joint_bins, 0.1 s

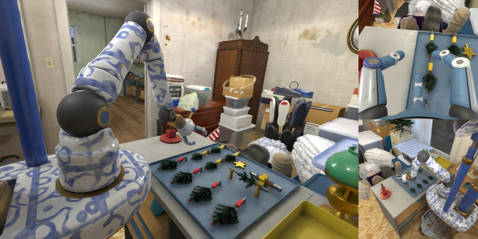R joints -39 41 -14 127 17 -39 127, 580 182 116, 80 11 -58, -18 -89 -41, 66, tips 0 -41 146, 35 21 147, -35 21 147. Torso joints 577. Base. Camera 7 -445 456, 56 77 -29, 82 -58 5

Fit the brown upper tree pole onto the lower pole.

141 125 128 119 130 155 132 118 128 128 128 128 128 128 128 128 128 128 128 128 128
